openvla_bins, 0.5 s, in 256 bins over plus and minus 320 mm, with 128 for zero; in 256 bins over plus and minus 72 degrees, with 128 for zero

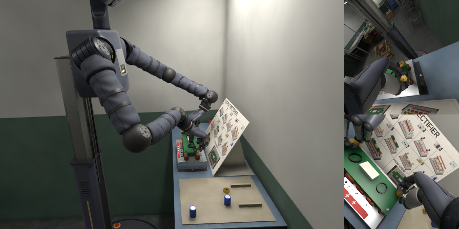R 123 167 1115, 4 94 33, 95 -13 28, 12, tips 7 35 123, 26 63 125, 5 61 124, -10 42 57, -22 42 51. L 122 95 1321, 4 95 32, 96 -13 26, 16, tips 21 -31 124, 23 -63 125, 6 -61 125, -10 -42 56, -22 -42 51. Base. Camera 1475, -4 -95 -32

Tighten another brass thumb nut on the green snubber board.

128 128 128 128 128 128 0 129 128 128 128 128 128 128 128 128 128 128 128 128 128 128 128 128 128 128 141 133 1 127 128 128 128 128 128 128 128 128 128 127 128 128 128 128 128 128 128
